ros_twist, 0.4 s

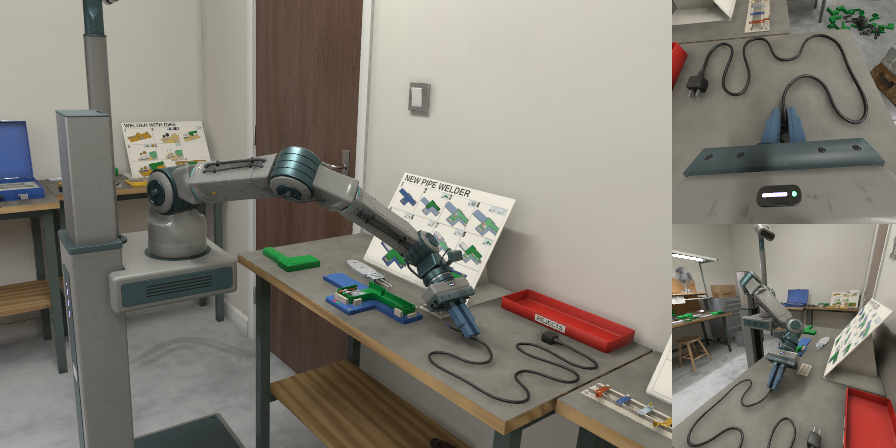R 506 -606 30, 2 -79 -62, -100 -4 1, 11. Base. Camera -381 -1398 575, 53 80 -26, 84 -54 4

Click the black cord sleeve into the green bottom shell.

twist: {linear: {x: -0.006, y: 0.080, z: 0.162}, angular: {x: 0.00, y: 0.00, z: 0.00}}
gripper: {position: 0.000}
cmd_vel: {linear: {x: 0.000, y: 0.000}, angular: {z: 0.000}}
